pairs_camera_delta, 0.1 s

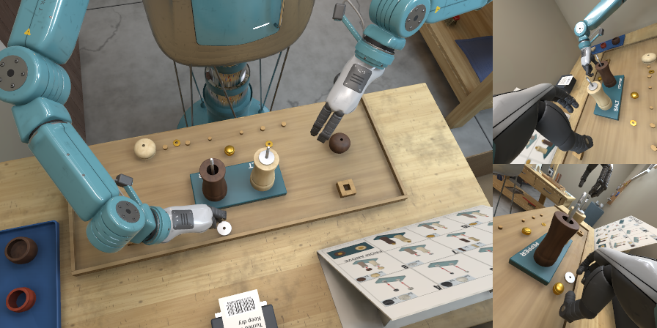R -101 123 763, 0 30 95, 99 -13 4, 24, tips 16 21 106, 16 76 108, 6 44 73. L 156 -91 714, -13 38 92, 43 -81 39, 60, tips 15 -10 124, 24 -85 126, 7 -86 125. Base. Camera 819, 4 -41 -91

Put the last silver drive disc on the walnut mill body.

R: position x=+35 y=+10 z=+7 rotation rx=-3.1 ry=-2.3 rz=-7.8 grip=+1 thumb thumb_x=+0 thumb_y=-1 thumb_z=+0 index index_x=+0 index_y=-1 index_z=-1 middle middle_x=+0 middle_y=+1 middle_z=+1 | L: position x=+39 y=-6 z=+32 rotation rx=+0.0 ry=+0.7 rz=-2.0 grip=-1 thumb thumb_x=+0 thumb_y=+1 thumb_z=+0 index index_x=+0 index_y=+1 index_z=+0 middle middle_x=+0 middle_y=+1 middle_z=+0 | base forward=+0 left=+0 turn_left=+0.0
